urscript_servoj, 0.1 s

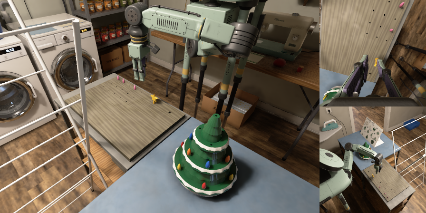R joints -55 112 68 123 -120 -96 1, 571 -82 174, 0 1 -100, -96 -27 -1, 24. Torso joints 604. Base. Camera 1077 446 591, -59 -49 -63, -64 77 1
servoj([-0.9598, 1.9509, 1.1814, 2.1490, -2.0952, -1.6701, 0.0097])
rq_move(204)
set_torso([0.604])
set_base([0.000, 0.000, 0.0000])

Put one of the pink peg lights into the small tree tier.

servoj([-0.8220, 1.9043, 1.2241, 2.1987, -2.0452, -1.6401, -0.0918])
set_base([0.000, 0.000, -0.0001])
